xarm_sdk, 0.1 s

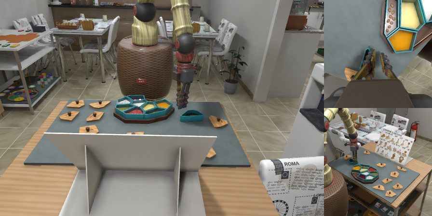R 521 234 89, -1 -1 -100, -81 -59 1, 15. Base. Camera 1496 195 599, -87 -4 -48, -7 100 3
arm.set_servo_cartesian([521.2, 233.8, 88.6, 179.3, -0.1, -54.1])
arm.set_gripper_position(97)
base.move(0.0, 0.0, 0.0)

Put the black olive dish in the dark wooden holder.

arm.set_servo_cartesian([542.8, 271.4, 87.4, 180.1, 0.0, -68.2])
base.move(0.2, 0.0, 0.0)
